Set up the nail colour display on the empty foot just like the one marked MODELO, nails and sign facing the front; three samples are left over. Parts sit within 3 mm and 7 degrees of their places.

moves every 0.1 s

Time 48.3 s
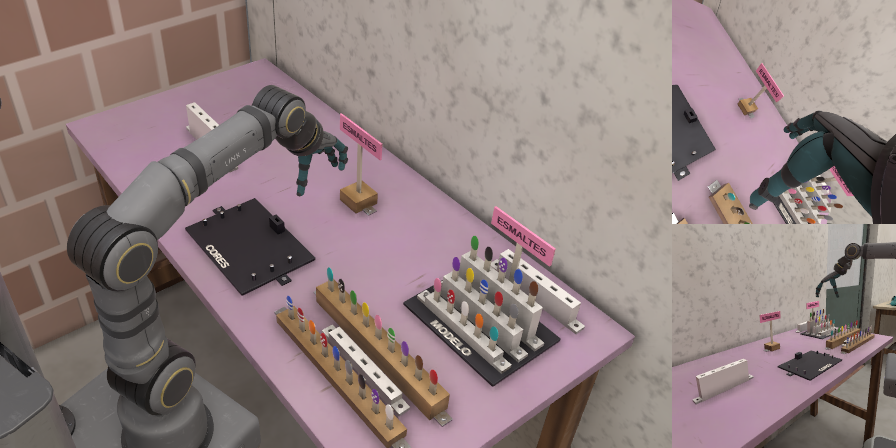C541 R494693502500600500562500578081t513490603i518589604m503590605e431658420

R501500500
R501503497t500506501i500494501m500494500
R503508492500499500500t500511501i500489501m500488500
R504516486499495500500t500511501i500488501m500488500
R506524481497489499500t500512500i500489500m500488500
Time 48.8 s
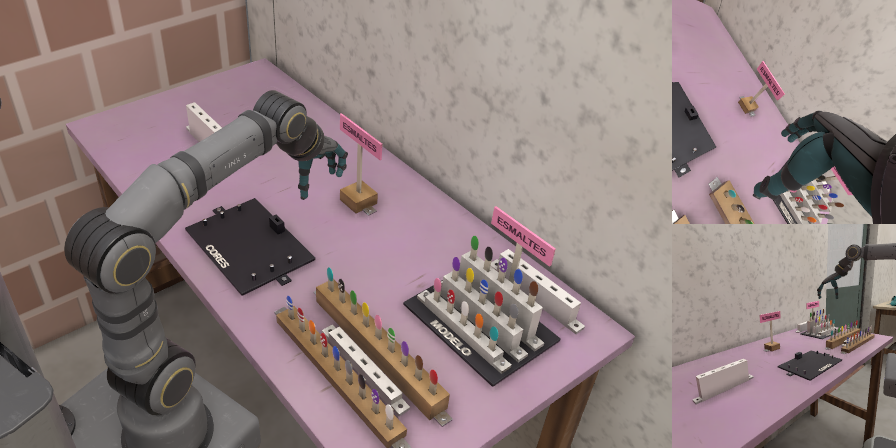C541 R495695500500600500561500579068t513499605i518579606m503579605e431658419

R506528479495483498500t500504500i500498500m500499500
R505529479494479497500t501517500i500490500m500494500
R505526481494478497500t500503500i500497500
R505525482494477497500t500510500i500494500
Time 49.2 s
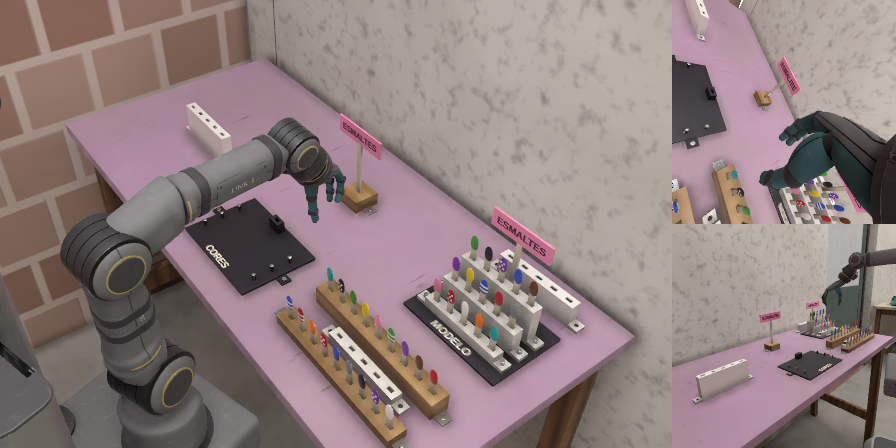C541 R496704494504600494543503590047t513511605i518570606m503572605e430658416

R505523483494478497500t500497500i500501500
R504522484494477498500
R504520484494477497500
R504520484494477498500
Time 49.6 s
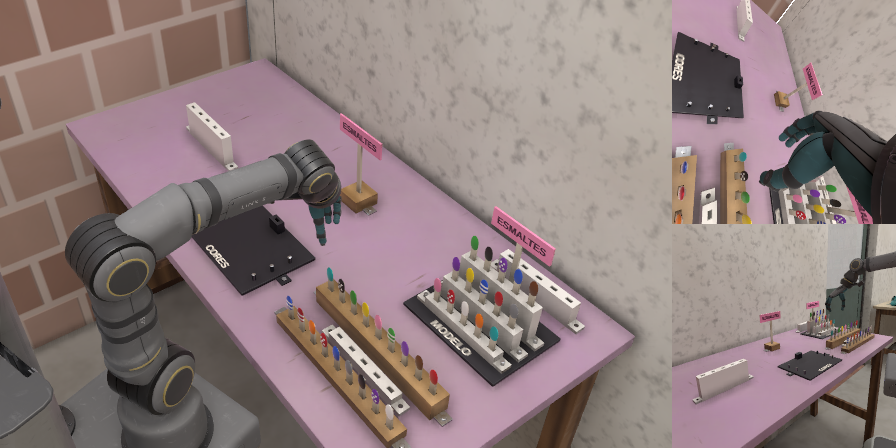C541 R498711488509599489519509598049t513509605i518570606m503571605e432658417

R504520484494477497500
R504519485494478497500
R504518484494477497500
R504518484494477497500
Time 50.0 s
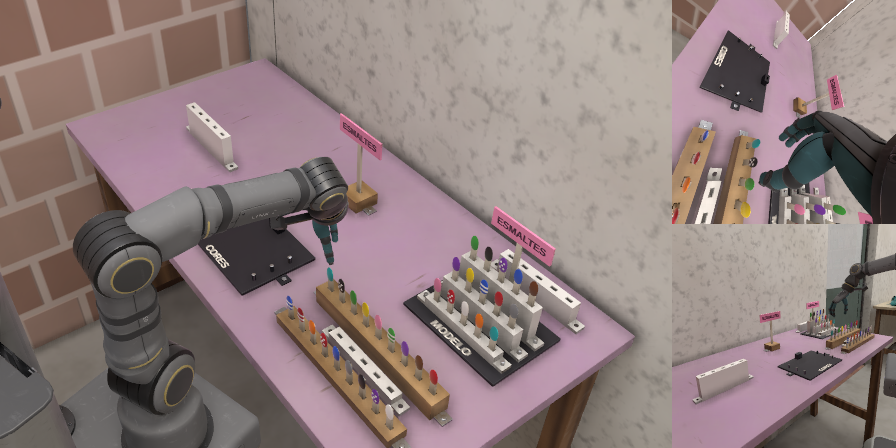C541 R499717483515598486495515599049t513509605i518570606m503571605e433658418

R503518483494477498500
R503517483494478498500
R504517482494478497500
R504517481494478497500
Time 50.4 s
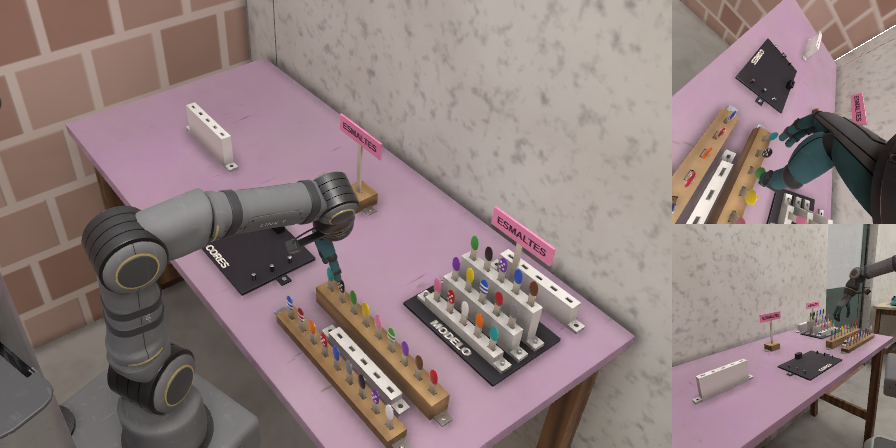C541 R500723477522596484470522593049t513509605i518570606m503571605e435658420

R505523479494479497500
R506531475495482498500
R505543478496488499500
R504553485
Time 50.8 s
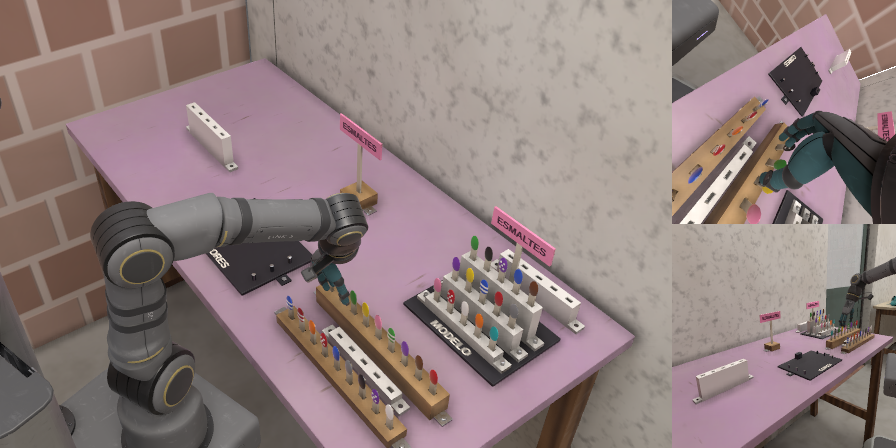C541 R502732470528595484452528583049t513509605i518570606m503571605e437658422

R502552493
R501543498
R501527499
R500514500
